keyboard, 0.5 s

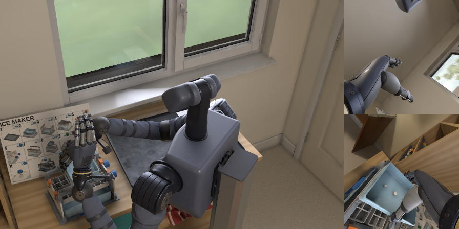R -357 1311 1244, -15 97 21, -85 -1 -53, 96, tips 16 -23 117, 21 110 122, 4 107 125, -13 107 122, -28 102 104. L -272 944 1067, -36 -47 81, -49 83 26, 96, tips 15 12 123, 21 -106 124, 4 -106 125, -13 -107 122, -28 -104 102. Base. Camera 1532, 2 64 77, 100 -3 0

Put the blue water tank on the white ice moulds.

R> a3 f11 s4 k2 q1 l6
